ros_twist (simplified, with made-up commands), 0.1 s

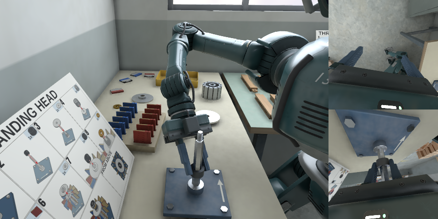R 343 14 79, -16 68 -71, -98 -21 1, 33. L -3 561 175, -1 0 -100, 84 -54 -1, 110. Base. Camera 472 428 449, -11 -88 -45, -99 12 0

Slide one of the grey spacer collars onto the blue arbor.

right_twist: {linear: {x: -0.002, y: 0.005, z: -0.103}, angular: {x: 0.00, y: 0.00, z: 0.00}}
right_gripper: {position: 0.019}
left_twist: {linear: {x: 0.000, y: 0.000, z: 0.000}, angular: {x: 0.00, y: 0.00, z: 0.00}}
left_gripper: {position: 0.110}
cmd_vel: {linear: {x: 0.000, y: 0.000}, angular: {z: 0.00}}
